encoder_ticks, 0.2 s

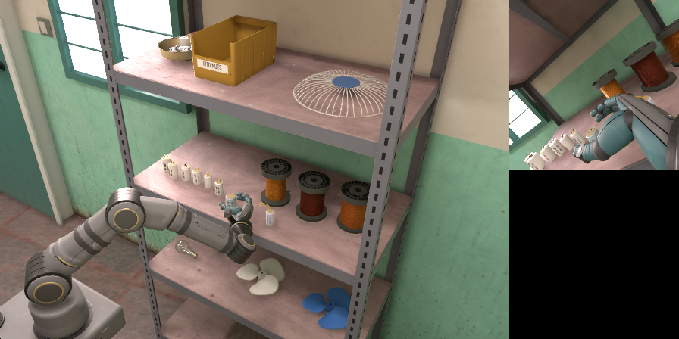R joints 38 46 -12 81 100 85 -39, 554 -202 94, 33 94 -8, 94 -33 0, 52, tips 13 7 104, 18 72 105, 3 72 105. Torso joints 525. Camera -337 -843 937, 71 44 -55, 53 -85 0
2476,2574,1911,2971,3183,3010,1607,52,13,7,104,18,72,105,3,72,105,525

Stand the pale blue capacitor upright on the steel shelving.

2504,2540,1897,3013,3159,3052,1599,52,13,7,104,18,71,105,3,72,105,525
